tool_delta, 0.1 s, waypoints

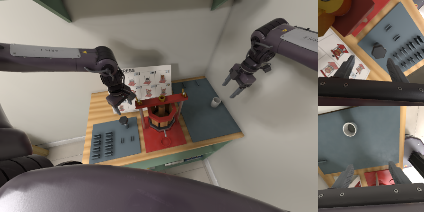R 365 460 431, -16 99 -2, 13 0 -99, 78. L -183 522 361, 0 100 0, -59 0 -81, 72. Base. Head 11 54. Camera 729, 0 82 58, 100 0 0

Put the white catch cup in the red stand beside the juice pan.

R508491521505496529500 L489521546500499476500 B500500500 E499500
